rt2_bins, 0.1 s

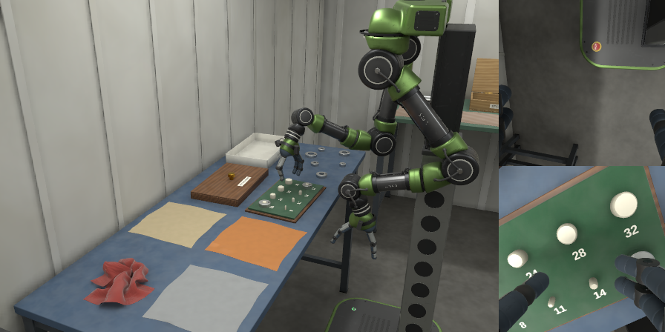R 430 14 954, -1 -2 -100, -43 -90 3, 62, tips 0 -40 145, 12 39 146, -12 39 146. L 117 212 804, 19 -6 -98, -98 7 -20, 126, tips 0 75 145, 12 -74 147, -12 -74 147. Base. Camera -122 1648 1690, 38 -85 -38, -91 -40 -1

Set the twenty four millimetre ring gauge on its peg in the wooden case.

0 124 113 128 128 129 123 125 128 127 128 128 128 128 128 128 128 128 128 128 128 128 128 0 128 128 128 128 128 128 128 128 128 128 128 128
